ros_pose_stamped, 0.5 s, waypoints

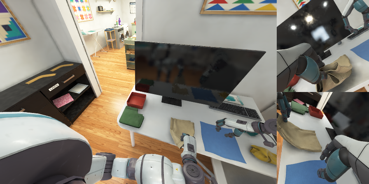R 613 -383 430, -1 0 -100, 50 87 0, 29, tips 21 33 153, 30 83 154, 6 83 154. L 446 -152 402, 48 7 -88, -87 -13 -48, 0, tips 21 -47 154, 30 -66 156, 5 -62 154. Base. Head 25 43. Camera 100 35 1080, 66 31 -68, 43 -90 0
right_pose: {position: {x: 0.6134, y: -0.3827, z: 0.4303}, orientation: {x: -0.259, y: -0.966, z: -0.001, w: 0.004}}
right_gripper: {position: 0.0294}
right_thumb: {thumb_x: 0.0209, thumb_y: 0.0335, thumb_z: 0.1530}
right_index: {index_x: 0.0301, index_y: 0.0835, index_z: 0.1543}
right_middle: {middle_x: 0.0056, middle_y: 0.0831, middle_z: 0.1545}
left_pose: {position: {x: 0.4462, y: -0.1515, z: 0.4024}, orientation: {x: -0.733, y: 0.633, z: -0.163, w: 0.187}}
left_gripper: {position: 0.0000}
left_thumb: {thumb_x: 0.0214, thumb_y: -0.0470, thumb_z: 0.1539}
left_index: {index_x: 0.0296, index_y: -0.0660, index_z: 0.1556}
left_middle: {middle_x: 0.0054, middle_y: -0.0625, middle_z: 0.1537}
base: {forward: 0.0000, left: 0.0000, turn_left: 0.000}
head: {pan: 0.442, tilt: 0.747}

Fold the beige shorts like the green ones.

right_pose: {position: {x: 0.6138, y: -0.3824, z: 0.4303}, orientation: {x: -0.259, y: -0.966, z: -0.001, w: 0.004}}
right_gripper: {position: 0.0298}
right_thumb: {thumb_x: 0.0211, thumb_y: 0.0332, thumb_z: 0.1530}
right_index: {index_x: 0.0300, index_y: 0.0836, index_z: 0.1543}
right_middle: {middle_x: 0.0056, middle_y: 0.0837, middle_z: 0.1545}
left_pose: {position: {x: 0.4529, y: -0.1507, z: 0.4271}, orientation: {x: -0.751, y: 0.641, z: -0.107, w: 0.119}}
left_thumb: {thumb_x: 0.0256, thumb_y: -0.0843, thumb_z: 0.1370}
left_index: {index_x: 0.0282, index_y: -0.0402, index_z: 0.1435}
left_middle: {middle_x: 0.0066, middle_y: -0.0532, middle_z: 0.1485}
base: {forward: 0.0000, left: 0.0001, turn_left: 0.000}
